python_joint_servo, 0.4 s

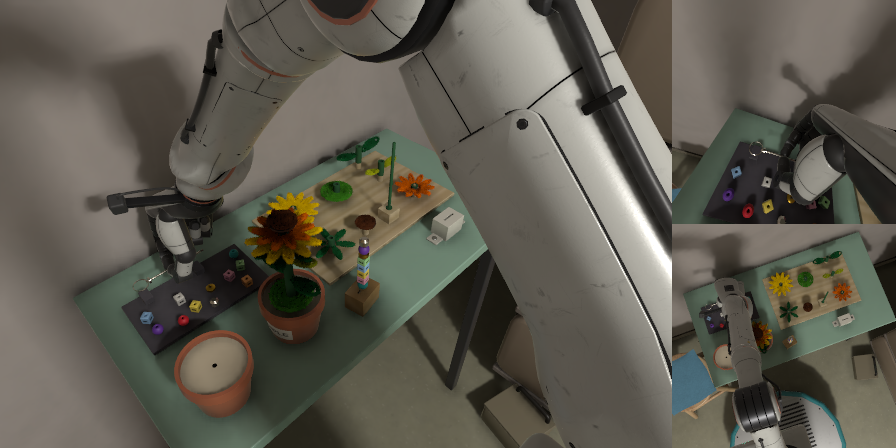R joints 1 40 98 -142 -16 163, 733 53 795, -10 24 -97, 99 -11 -13, 0, tips 24 56 154, 26 76 157, 9 63 91, -14 59 82, -31 59 74. Torso joints 497. Base. Camera 156 181 1368, 57 -48 -67, -65 -76 -2
arm.servo_j([0.026, 0.691, 1.704, -2.472, -0.284, 2.844])
arm.gripper.move(0.000)
arm.move_thumb(0.024, 0.056, 0.154)
arm.move_index(0.026, 0.076, 0.157)
arm.move_middle(0.009, 0.063, 0.091)
arm.move_ring(-0.014, 0.059, 0.082)
arm.move_little(-0.031, 0.059, 0.074)
torso.move(0.497)
base.move(0.000, 0.000, 0.000)

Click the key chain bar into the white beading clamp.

arm.servo_j([0.028, 0.680, 1.705, -2.493, -0.298, 2.870])
arm.move_thumb(0.024, 0.060, 0.153)
arm.move_index(0.027, 0.073, 0.155)
arm.move_ring(-0.015, 0.060, 0.082)
arm.move_little(-0.030, 0.058, 0.074)
